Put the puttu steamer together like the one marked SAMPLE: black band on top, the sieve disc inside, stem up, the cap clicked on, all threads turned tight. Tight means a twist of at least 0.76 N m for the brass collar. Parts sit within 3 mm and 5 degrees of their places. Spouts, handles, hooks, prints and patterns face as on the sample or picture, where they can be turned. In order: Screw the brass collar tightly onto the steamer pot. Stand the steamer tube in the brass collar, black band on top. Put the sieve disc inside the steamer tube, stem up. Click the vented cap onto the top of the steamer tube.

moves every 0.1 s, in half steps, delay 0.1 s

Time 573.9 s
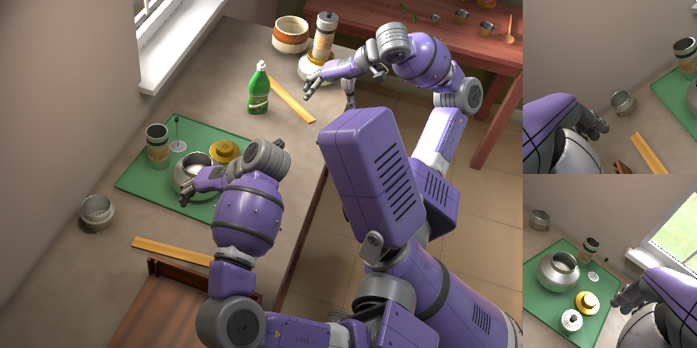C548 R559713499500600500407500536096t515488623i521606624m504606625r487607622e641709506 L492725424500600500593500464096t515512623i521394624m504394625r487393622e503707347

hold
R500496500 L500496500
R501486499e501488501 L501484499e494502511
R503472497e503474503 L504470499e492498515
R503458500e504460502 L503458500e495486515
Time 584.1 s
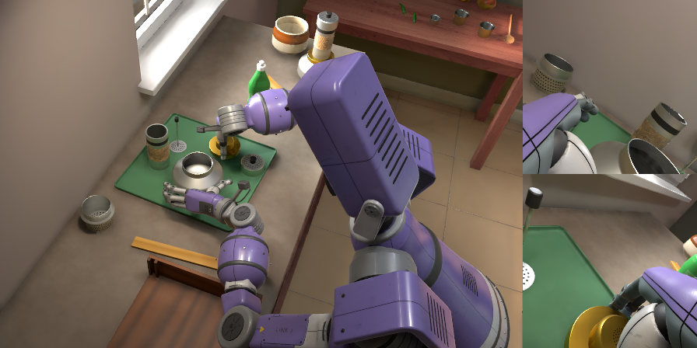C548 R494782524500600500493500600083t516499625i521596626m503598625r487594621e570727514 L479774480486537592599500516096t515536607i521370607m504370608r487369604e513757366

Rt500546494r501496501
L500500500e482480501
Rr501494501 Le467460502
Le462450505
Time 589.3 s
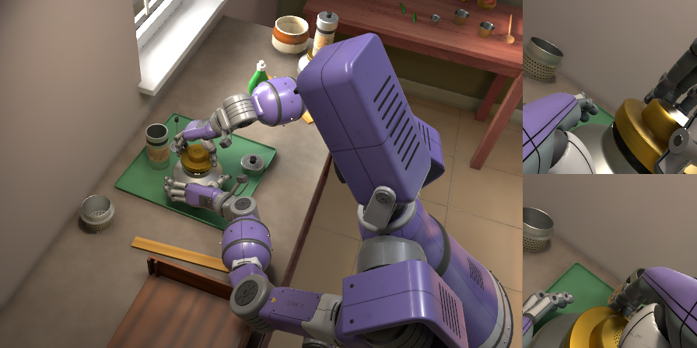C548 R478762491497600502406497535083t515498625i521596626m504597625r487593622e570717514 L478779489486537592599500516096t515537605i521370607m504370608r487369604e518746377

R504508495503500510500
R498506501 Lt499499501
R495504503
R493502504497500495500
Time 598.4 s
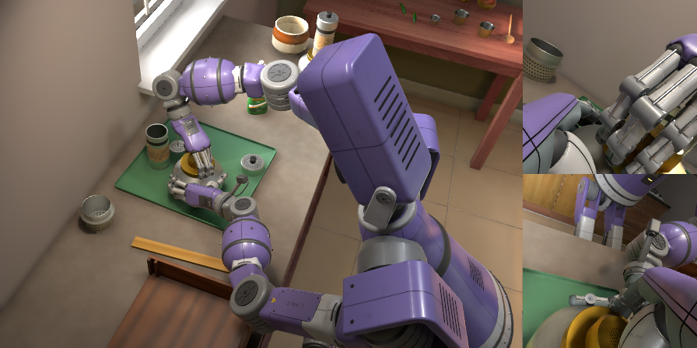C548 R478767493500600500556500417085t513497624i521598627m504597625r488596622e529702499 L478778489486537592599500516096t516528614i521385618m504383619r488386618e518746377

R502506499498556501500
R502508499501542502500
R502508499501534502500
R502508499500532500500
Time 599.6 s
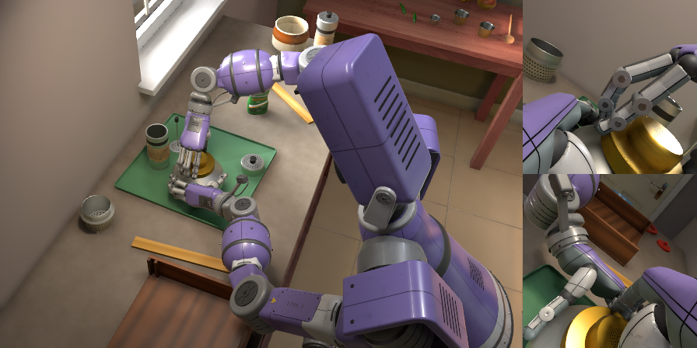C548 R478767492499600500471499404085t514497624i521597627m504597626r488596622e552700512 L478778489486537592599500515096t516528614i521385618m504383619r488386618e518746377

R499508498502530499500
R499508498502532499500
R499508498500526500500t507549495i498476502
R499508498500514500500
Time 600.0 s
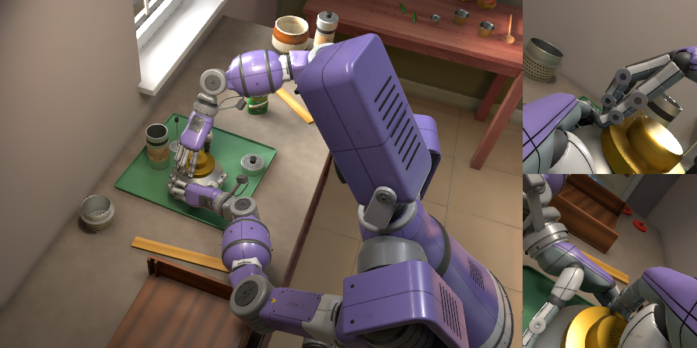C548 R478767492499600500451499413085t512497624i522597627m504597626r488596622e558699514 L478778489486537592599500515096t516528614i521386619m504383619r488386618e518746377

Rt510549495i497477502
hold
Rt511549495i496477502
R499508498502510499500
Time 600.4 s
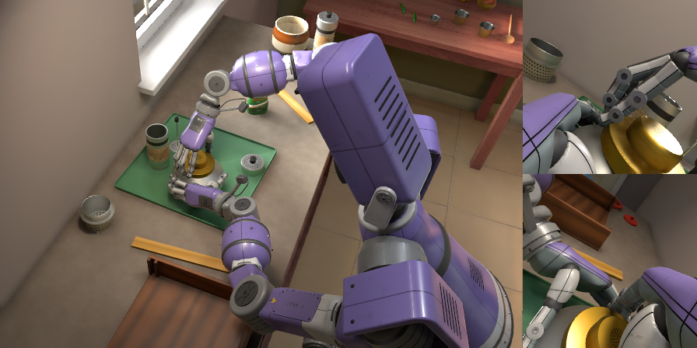C548 R478767492499600499447499415085t512497624i522597627m505597626r488596622e559699515 L478778489486537592599500515096t516528614i521386619m504383619r488386618e518746377

R499508498501524497500
R499508498499534498500t511549495
R497508499500538500500
R497508499502540499500t514550495
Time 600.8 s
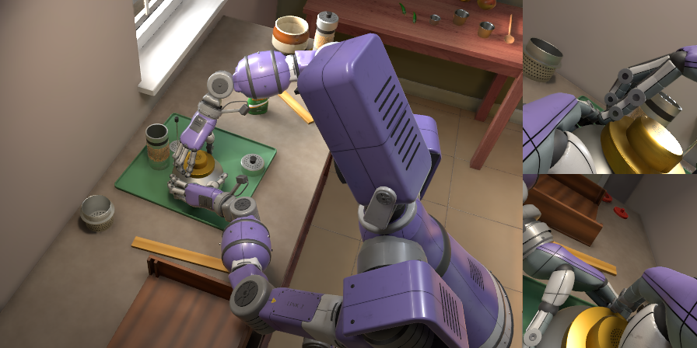C548 R478767492499600499437499422085t511497624i521597627m505597626r488596622e562699515 L478778489486537592599500515096t516528614i521386619m504383619r488386618e518746377

R497508499501540497500
R496508500499536498500t517550495
R497508502500524500500e508494502
Rt518550494i495478502m498489500e503492501 Lt500499500m501504501r499503501
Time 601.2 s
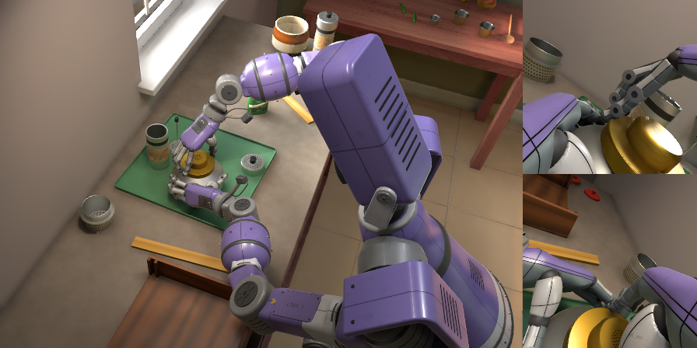C548 R478767491499600499421499438084t510497624i523596627m506597626r488596622e566698516 L478778489487537592599500515096t515528614i521386619m504383619r488386618e517746377

R496508505
Rt519550494
hold
Rt511528501i497488502m499494500
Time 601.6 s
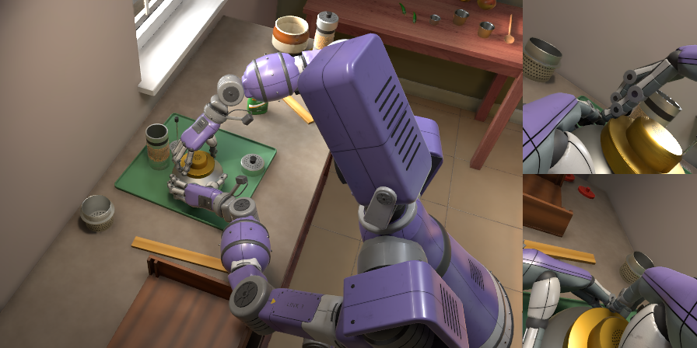C548 R478767491499600499420499440084t511497624i523596627m506597626r488596622e566697516 L478778489487537592599500514096t516527614i521386619m505383619r487386618e517746376

R497506504t500503500i500499500m500499500
R497504504t499499500i500501500m500501500r500501500
R497500504t500499500i499502499m500502500r500502500
R499498503502494499500t502500501m500503500r500503500
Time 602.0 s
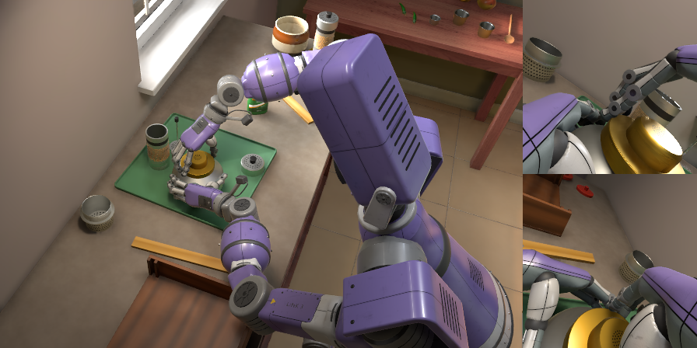C548 R478767491499600500419499441089t509494623i524596627m506598626r488597622e566697516 L478778489487537592599500515096t516527614i521386619m505383619r487386618e517746377

R499498503502468499500t502500501m500503500r500503500
R500500504502440499500t503495499i498505499m499506500r500508500
R502500503500418500500t504494499i498508498m499506500
R504500503499402498500t503496499i499509497m499504500r500505500
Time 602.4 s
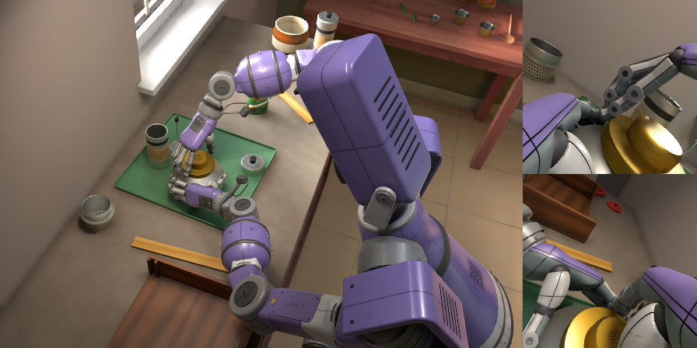C548 R478767492499600500449500414096t513489623i521601626m505605626r487605622e559698514 L478778489486537592599500515096t516527614i521386619m505383619r487386618e517746377

R499500503500398500500m499502500
R498500501500404500500t501500500i500502499
R498502501502420499500
R498502501502444499500t501510502i500490502m500495500r500495500
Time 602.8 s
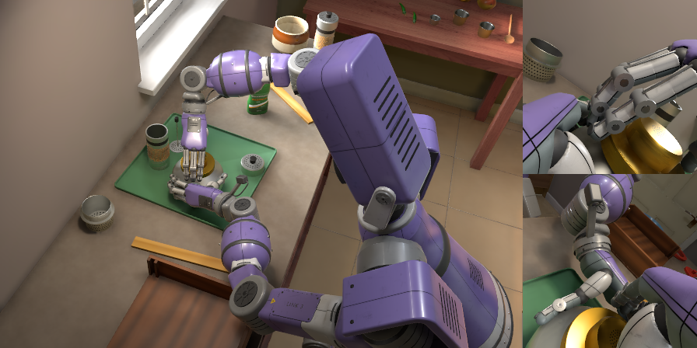C548 R478766492499600499508499400096t515488623i521606624m504606626r487607622e545700509 L478778489486537592599500515096t516527614i521386619m505383619r487386618e517746377

R501504502502472499500m500489500r500489500
R501504502t500508501i500492501m500489500r500489500
R500506500t499500500i500498500m500491499r500496500
Rt500516502i500493501m499500500r500498500 Li499503501m499504501r501503501
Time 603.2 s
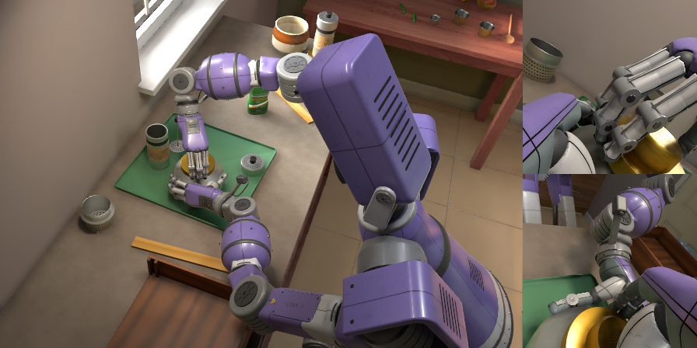C548 R479767492499600500527500404088t515494624i521597625m504597626r488596622e538701505 L478778489486537592599500515096t516527614i521386619m505383619r487386618e518746377

Rt501536501i500483502m500496501
Rt503551496i500475501m500491501
Rt503548496i499474501m500488500
R499504498500506500500t503547495i499472501m500487500r500499500e504494503
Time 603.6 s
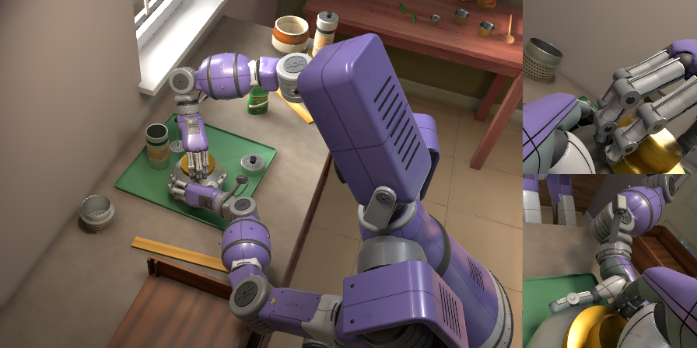C548 R478767493499600500526500403084t515498625i521597626m504598626r488595622e538701505 L478778489486537592599500515096t516527614i521386618m504383619r488386618e517746377

R501504497500516500500
R501504497500526500500t504547495i498472500
R498504497500530500500t507547495
R496502497498530501500t511547495m499486500r500494500
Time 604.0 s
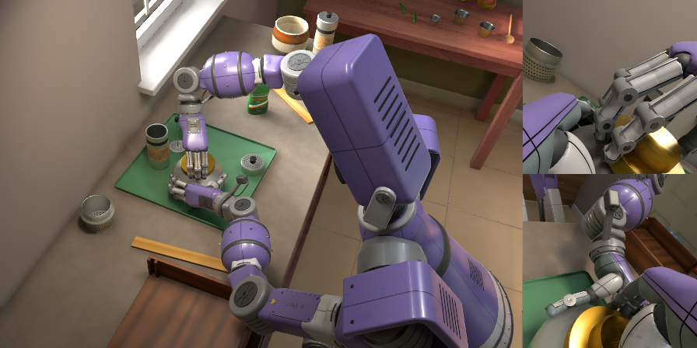C548 R479767493500600500515500401084t508498624i523596626m505598626r488595622e540700506 L478778489486537592599500515096t516527614i521386618m504383619r488386618e517746377

R495502496498532501500t515547495
R495502496500534500500t518548495r500494500
R496502497500536500500t521548496i495474500
R495502498500536500500t523549495i494474500m497487500r500496500
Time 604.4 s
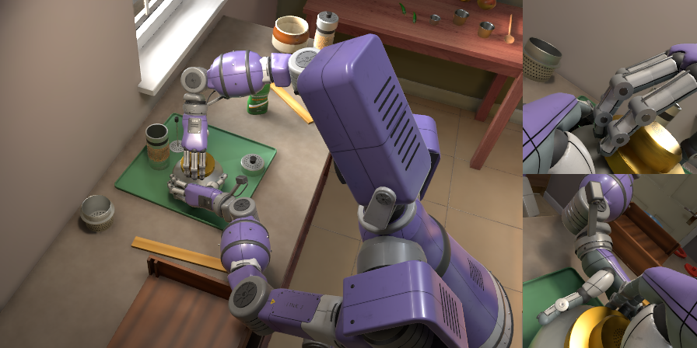C548 R479767492500600500496500400083t505498624i525595626m507598626r488593621e545700509 L478778489487537592599500514096t515527614i521386618m504383619r488386618e517746376

R495502498501538502500t524549495r500497500
R495502498499534503500t525549495m496487500
Rt525550494i494474500r499498500
Rt524550494r499500500 Lt500499500i500503501m500504501r499504502
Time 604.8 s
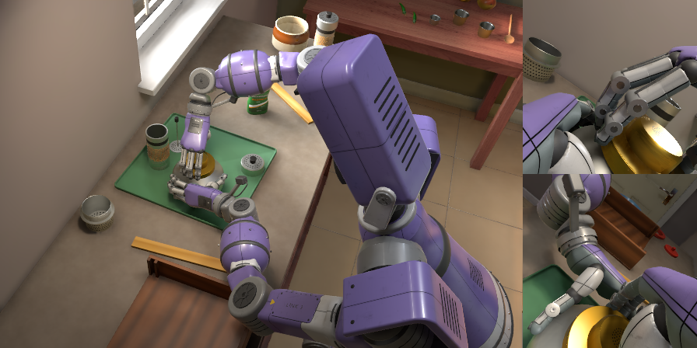C548 R479767492499600500479500402084t509497624i524595626m506597626r488593621e550700511 L478778488487537592599500514096t515527614i521387619m504384619r488386617e517746376

hold
Lt500499501i499504502m501506502r499506502
Rt514528501i497485501m498493500 Li499503501m500504501r499504501
Rt501503500i500499500m500499500 Lt500501500i500501500m500501500r500501500
Rt500499500i500501500m500501500r500501500 Lt498501499i500499499m500499499r500499499
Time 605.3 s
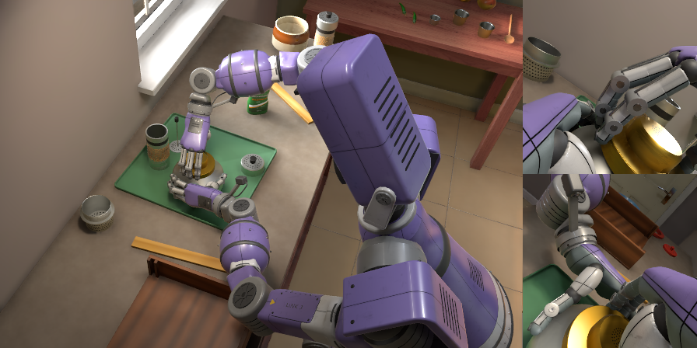C548 R479767492499600500479500402084t510497624i524595626m505597626r487593621e550700512 L478778488488537592599500513096t516526615i521387619m504383620r488385618e517746376

Rt501499500i499502500m500502500r500502500 Lt498502499i500498499m500498499r500498499
Rt502499501i499502500m500503500r500503500 Lt499503498i500498498m500498498r500498498
Rt502499500i500502500m500503500r500503500 Lt500503498i500497498m500497498r500497498
Rt504495499i499507499m500506500r500510500 Lt500508492i500490493m500491492r500489492
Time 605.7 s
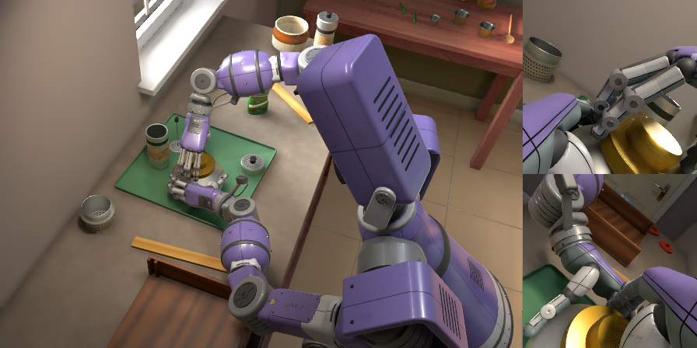C548 R478767492499600500476500403090t508493624i524598626m505599626r487595621e551700512 L478778489487537592599500514096t515529613i522385618m504381618r488383616e517746376

Rt506494499i498506499m499506500r501510500 Lt500507492i500488491m500489491r500491492
Rt506495500i497504499r501508500 Lt500505493i499490493m500492493r500493493
Rt503499500 Lt500502496i499495496r500495495
Rr500501500
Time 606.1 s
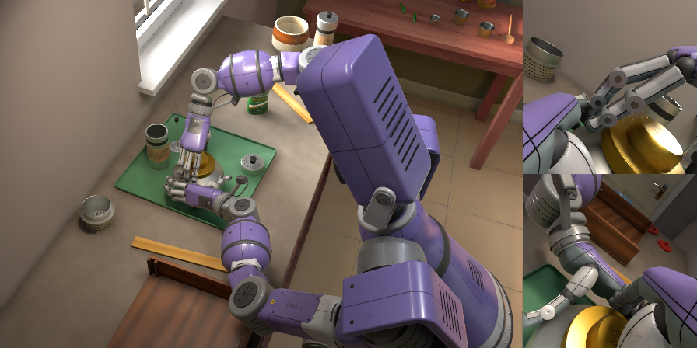C548 R478767492499600500475500403096t514487623i522605625m504606626r488606622e551700512 L478778489486537592599500515096t515537605i521373609m504370609r488373608e517747376

Lt501501498i500499499
Lt502501499
hold
Lt502500499
hold
R501490502 L500498496t502500500
R499470503 L503490480e501514477
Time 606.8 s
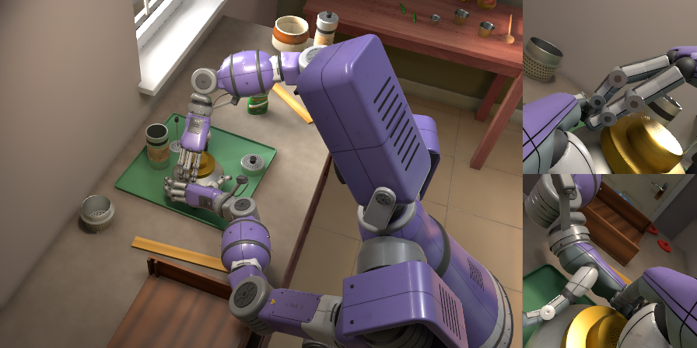C548 R478767492499600500475500403096t515488623i521605624m504606626r488607622e551700512 L478778489486537592599500515096t515537605i521371607m504370608r488370605e517747376

R492454507500506500500 L506480465e497520458
R481448511502520499500 L506472453t500499501
R468456520501530497500t500510501i500495501m500495499r500495500 L507466450t499499501
R455470530500534500500i500490501m500490499r500489500 L507458448
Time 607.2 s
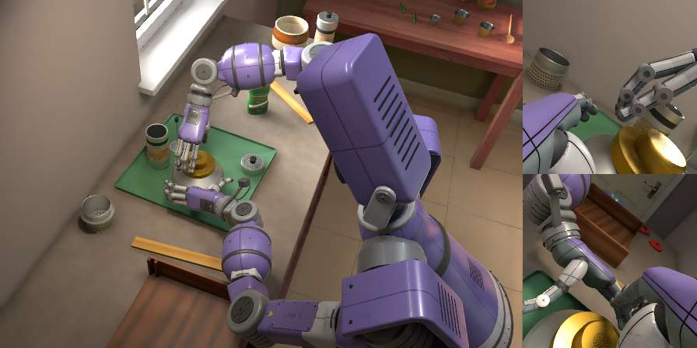C548 R477759493499600500469500405096t515488623i521605624m504606626r488607622e552697512 L479775482486537592599500516096t516537605i521371607m504370608r488370605e516749369

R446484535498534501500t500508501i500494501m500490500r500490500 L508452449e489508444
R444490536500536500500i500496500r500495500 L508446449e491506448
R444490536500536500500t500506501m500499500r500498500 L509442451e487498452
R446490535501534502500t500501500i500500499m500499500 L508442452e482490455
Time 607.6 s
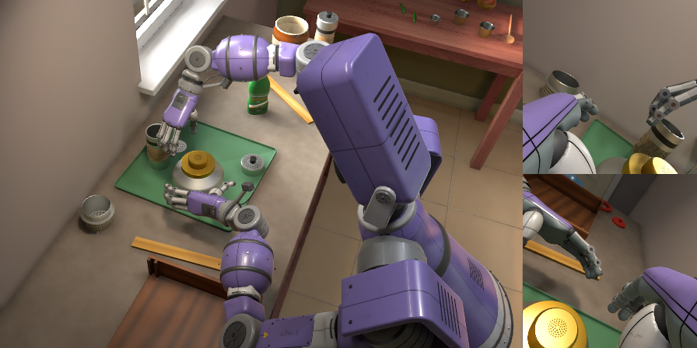C548 R466755500500600500445500416082t515498624i521597626m504595625r488596622e547696510 L481764471485538592599500516096t515536606i521371607m504369608r488370605e513751357

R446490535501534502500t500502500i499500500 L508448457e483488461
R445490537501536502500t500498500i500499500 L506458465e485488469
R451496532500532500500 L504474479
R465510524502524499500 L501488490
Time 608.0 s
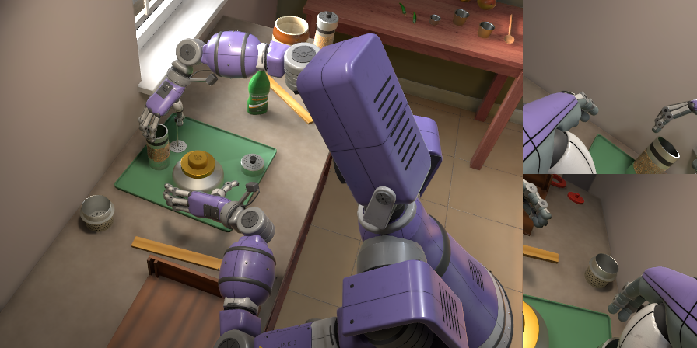C548 R454752508499600499426499433079t515501625i521595625m504595625r488595622e540696506 L483753462485537592599500516096t515536606i521371607m504369608r488370605e510748348

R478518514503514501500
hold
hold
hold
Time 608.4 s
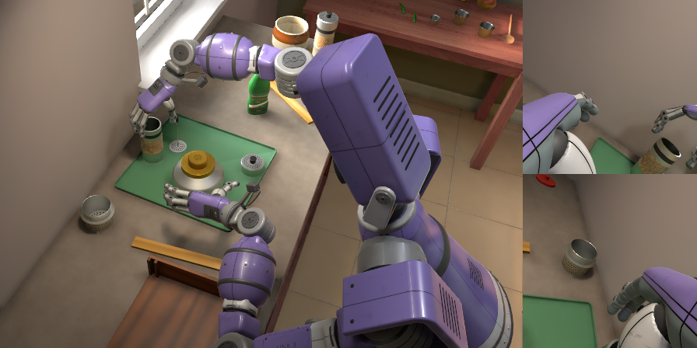C548 R449755511500600500418500443080t515499625i521594625m504595625r488595622e536697504 L483752460485537592599500516096t515536606i521371607m504369608r488370605e509748347

R494494506500512500500
R487490514500526500500
R485488515498532501500
R485486515500534500500
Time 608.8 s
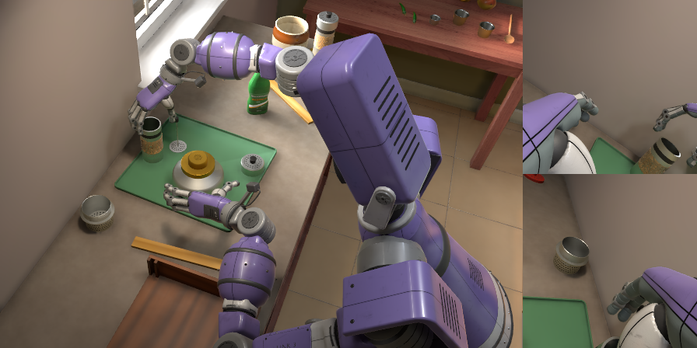C548 R448753513500600500413500450080t515499625i521594625m504595625r488595622e536696504 L483752460485537592599500516096t515536606i521371607m504369608r488370605e509748347

R486486517500532500500
R486490517500532500500
R487498514500532500500e500484500
R488508511500532500500e497486499
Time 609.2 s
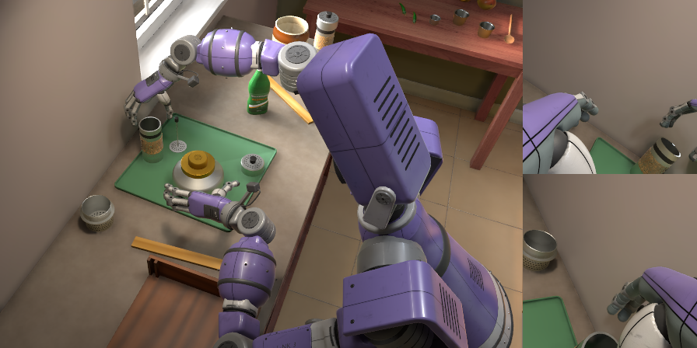C548 R445751516500600500404500473080t515499625i521594625m504595625r488595622e537693505 L483752460485537592599500516096t515536606i521371607m504369608r488370605e509748347

R491518509500524500500e499496498
R497522504500514500500e500502500
R500514500500506500500
R500506500
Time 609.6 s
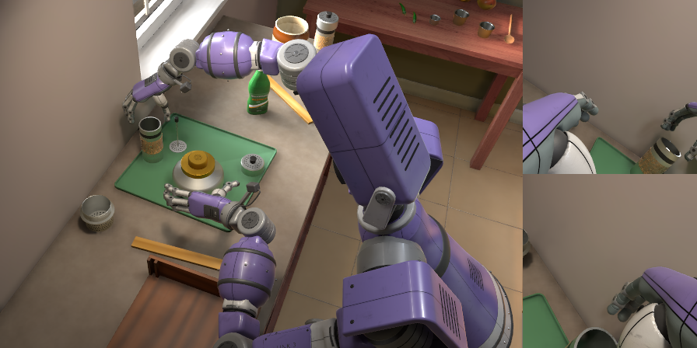C548 R443754518500600500400500490080t515499625i521594625m504595625r488595622e537692504 L483752460485537592599500516096t515536606i521371607m504369608r488370605e509748347

hold
hold
R500514500
R500528500
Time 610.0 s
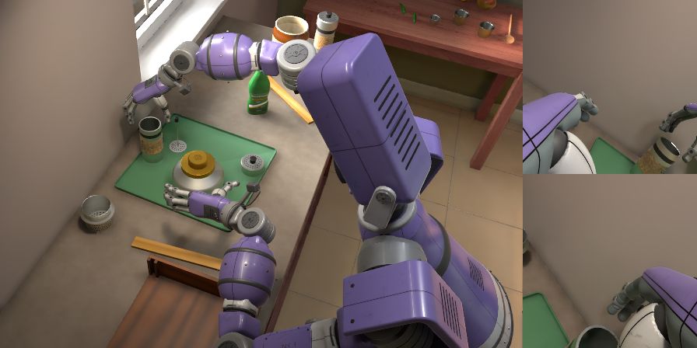C548 R443754518500600500400500491080t515499625i521594625m504595625r488595622e537692504 L483752460485537592599500516096t515536606i521371607m504369608r488370605e509748347

R500536500
R500534500t500501500i500498500m500497500r500497500
R499532498t500507500i500495500m500495500r500495500
R499526498t500509500m500495500r500495500
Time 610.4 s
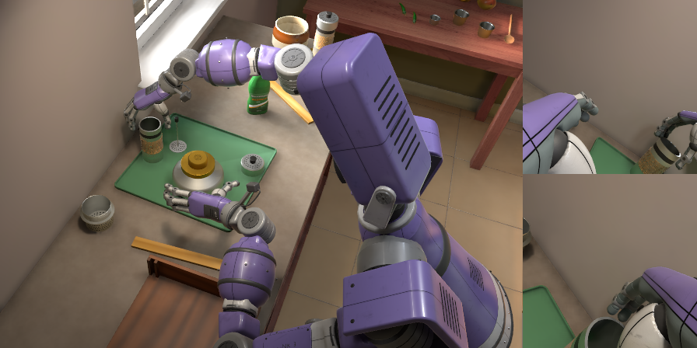C548 R443761518500600500400500491079t515499625i521594625m504594625r488594622e536695504 L483752460485537592599500516096t515536606i521371607m504369608r488370605e509748347

R500516500t500503500i500495500m500495500r500495500
Rt500502500i500496500m500496500r500496500
Rt500503500i500498500m500499500
Rt501515499i500493500m500496499r500496500
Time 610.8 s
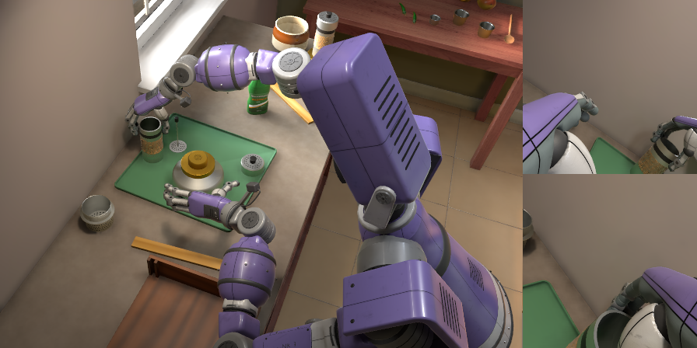C548 R443765518500600500400500491066t515506625i521587625m504587625r488588622e535697503 L483752460485537592599500516096t515536606i521371607m504369608r488370605e509748347

Rt500502500i500496500m500495500r500495500
Rt500497500i500492500m500490500r500491500
Rt500509499i500495500m500499500r500495500
Rt502529495i500487499m500496499
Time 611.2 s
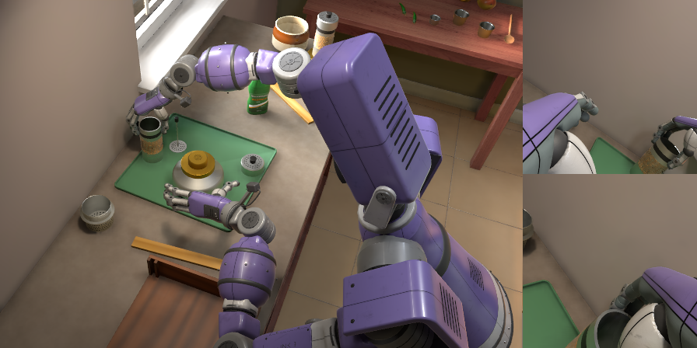C548 R443765518500600500400500491057t515510625i521582626m504582625r488581622e535697503 L483752460485537592599500516096t515536606i521371607m504369608r488370605e509748347

Rt503544488i499480496m500492498
R500496500t504543487i499476495m500487497
R500478500t504543486i499472494m500483497r500499500
R500456500t504542486r500497500
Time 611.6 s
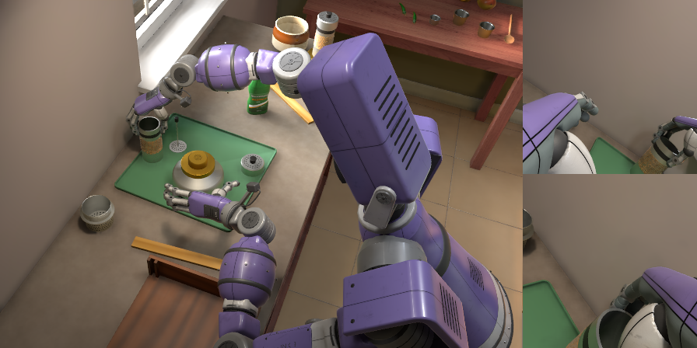C548 R443765518500600500400500491052t515516624i521582626m504584625r488579622e535697503 L483752460485537592599500516096t515536606i521371607m504369608r488370605e509748347

R504430495500492500500
R514414488500482500500t504541486
R530414476500478500500t504540487i499473494m501484496r500494499
R547424465500478500500t503538489i499475495m501485497
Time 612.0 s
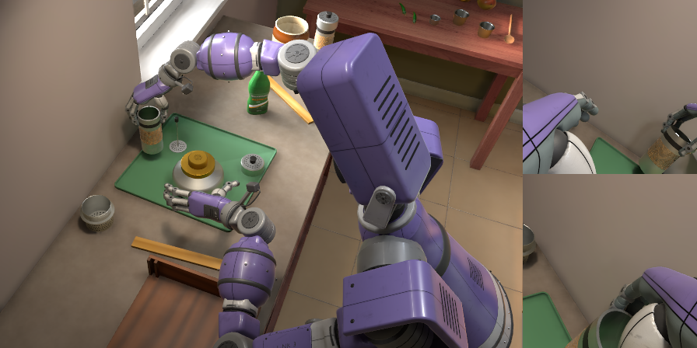C548 R444752517500600500401500485052t515516624i521582626m504583626r488577622e538691505 L483752460485537592599500516096t515536606i521371607m504369608r488370605e509748347

R561438457500476500500t503536489r500495499
R568450450500476500500t502535490i499477496m500486497
R571456447499476498500t502533491i499478496m500487497r500497500
R571456447499476498500t501532491i499479496m500488497
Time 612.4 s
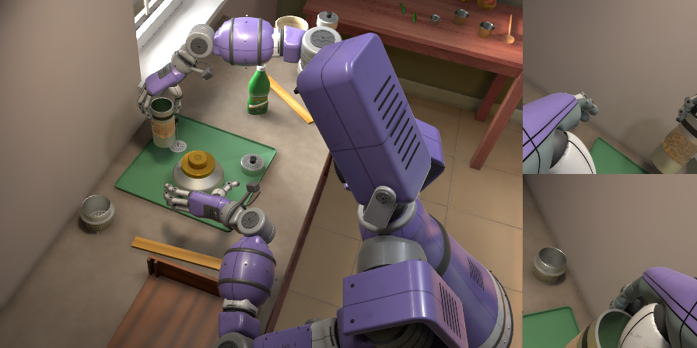C548 R456738508499600501405499468052t516515625i521581626m504583625r487575621e552686511 L483752460486537592599500516096t515536606i521371607m504369608r488370605e509748347

R573456446499474498500t501532492i499480496r500498500
R571460447499476498500i499480497r500499500
R564474451497478499500t502534491i499479496
R550496463497482499500
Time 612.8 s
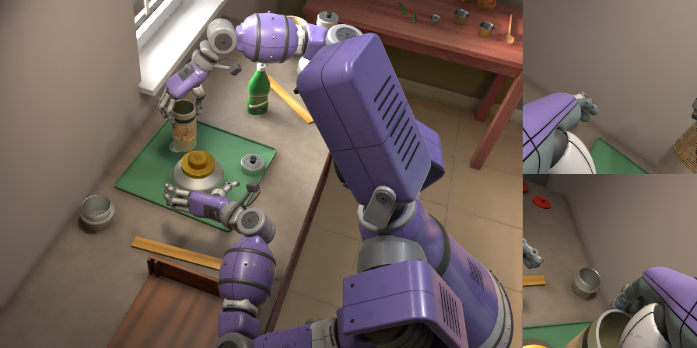C548 R471729497499600501413500452052t516514624i521581625m504582625r487575622e565687515 L483752460486537592599500516096t515536606i521371607m504369608r488370605e509748347

R531516478499486498500
R511530491499492498500t501536490i500478496m501488497
R501524497
hold
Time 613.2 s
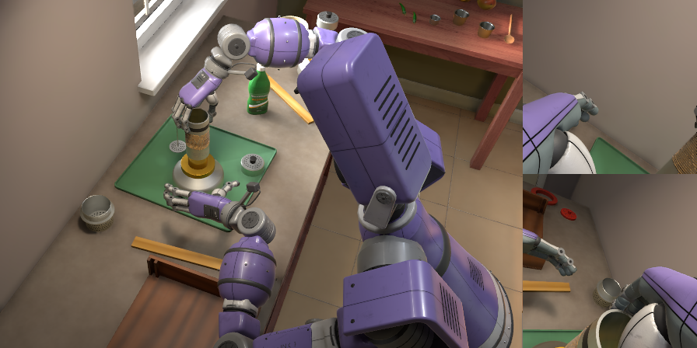C548 R479731492500600500418500443052t515514624i521581625m504582625r487576622e570690516 L483752460485537592599500516096t515536606i521370607m504369608r488370605e509748347

Rm501487497r501497499
hold
R500500500
R502506499502500503500
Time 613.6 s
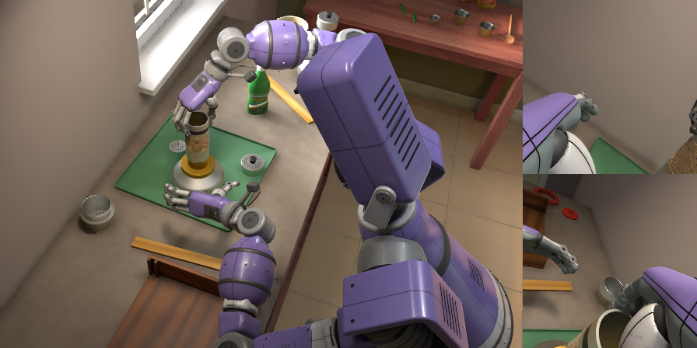C548 R479733491500600500418500443052t515514624i522581625m505582625r488576621e570690516 L483752460485537592599500516096t515536606i521371607m504369608r488370605e509748347

R504514500503500505500
R504518500
R502516499
hold
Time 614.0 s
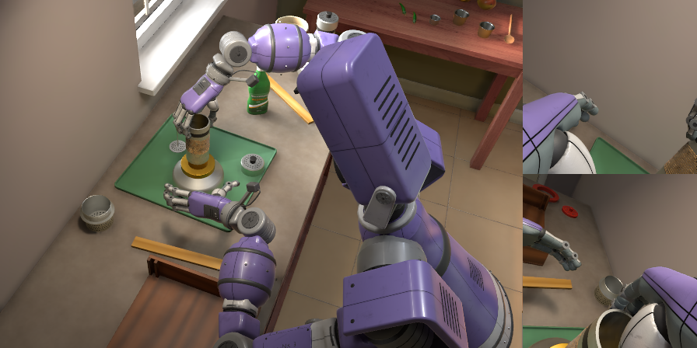C548 R479735492498600501418499443052t515514624i522581625m505582625r488576621e571691517 L483752460485537592599500516096t515536606i521371607m504369608r488370605e509748347

R500502500t503536490r500496500
hold
hold
R500510500t504536490i498478496r500498499
R500520500
